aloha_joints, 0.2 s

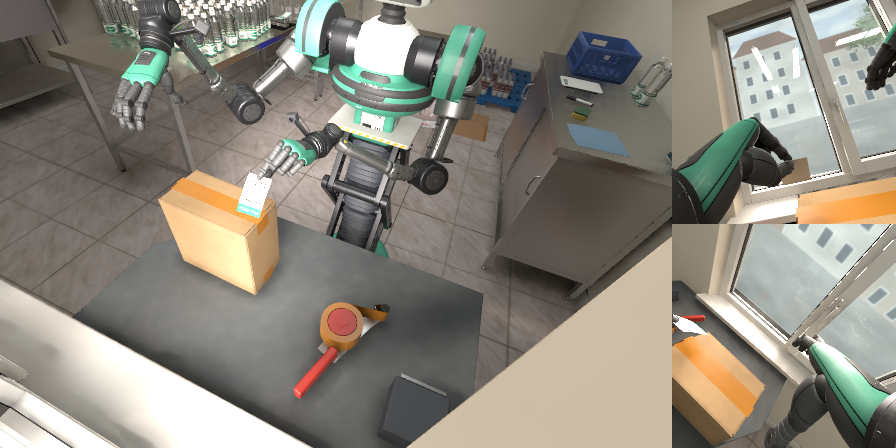R joints 43 27 13 104 -138 106 172, 517 -339 418, 12 12 -99, 96 24 14, 96, tips 15 -37 107, 21 130 107, 4 131 108, -13 131 104, -30 124 84. L joints 22 6 -54 110 -56 -55 82, 503 -99 346, 81 -34 -48, -56 -19 -81, 0, tips 16 -41 124, 17 -51 126, 6 -45 63, -11 -43 56, -22 -42 51. Torso joints 358. Base. Camera 969 254 792, -66 -24 -72, -42 91 8
[0.386, 0.104, -0.950, 1.923, -0.971, -0.955, 1.435, 0.00, 0.016, -0.041, 0.124, 0.017, -0.051, 0.126, 0.006, -0.045, 0.063, -0.011, -0.043, 0.056, -0.022, -0.042, 0.051, 0.751, 0.467, 0.223, 1.816, -2.411, 1.857, 3.003, 1.00, 0.015, -0.037, 0.107, 0.021, 0.130, 0.107, 0.004, 0.131, 0.108, -0.013, 0.131, 0.104, -0.030, 0.124, 0.084, 0.358, 0.000, 0.000, 0.000]

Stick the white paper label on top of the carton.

[0.384, 0.106, -0.950, 1.927, -0.971, -0.956, 1.435, 0.00, 0.017, -0.050, 0.120, 0.019, -0.040, 0.122, 0.006, -0.046, 0.063, -0.011, -0.043, 0.056, -0.021, -0.041, 0.051, 0.750, 0.467, 0.223, 1.821, -2.410, 1.860, 3.005, 1.00, 0.015, -0.037, 0.106, 0.021, 0.129, 0.108, 0.004, 0.131, 0.108, -0.013, 0.131, 0.104, -0.030, 0.125, 0.084, 0.358, -0.001, -0.043, 0.000]
